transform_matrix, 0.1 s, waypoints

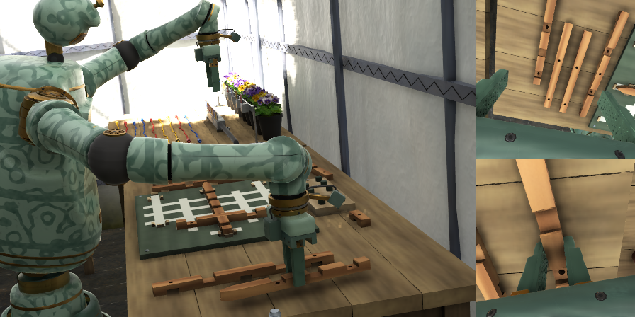R 517 -573 18, 0 0 -100, 15 -99 0, 21. L 518 384 251, 0 0 -100, 1 -100 0, 110. Base. Camera 277 -1741 515, 13 97 -23, 98 -16 -10
right matrix: 0.989 0.151 0.001 0.517 0.151 -0.989 0.001 -0.573 0.001 0.000 -1.000 0.018; gripper: 0.021
left matrix: 1.000 0.006 0.003 0.518 0.006 -1.000 0.004 0.384 0.003 -0.004 -1.000 0.251; gripper: 0.110
base: 0.000 0.000 0.000

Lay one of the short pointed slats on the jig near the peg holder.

right matrix: 0.989 0.150 0.001 0.518 0.150 -0.989 -0.005 -0.553 0.000 0.005 -1.000 0.056; gripper: 0.000
left matrix: 1.000 0.006 0.003 0.517 0.006 -1.000 0.004 0.385 0.003 -0.004 -1.000 0.251
